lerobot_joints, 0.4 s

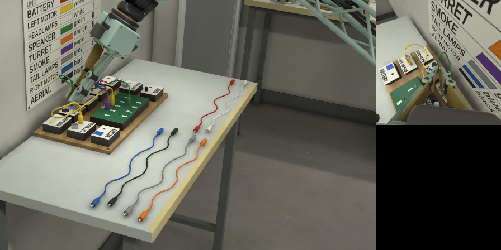R joints 23 61 59 41 56 -95, 1095 -248 850, 37 43 -82, 76 -64 0, 11. Torso joints 25. Camera 310 1178 1577, 27 -86 -44, -94 -34 8
{"j1.pos": 22.8, "j2.pos": 61.3, "j3.pos": 58.8, "j4.pos": 40.9, "j5.pos": 55.9, "j6.pos": -95.1, "grip.pos": 6, "t1.pos": 24.9}

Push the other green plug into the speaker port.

{"j1.pos": 22.7, "j2.pos": 61.9, "j3.pos": 58.7, "j4.pos": 40.6, "j5.pos": 55.5, "j6.pos": -95.1, "grip.pos": 0, "t1.pos": 24.5}
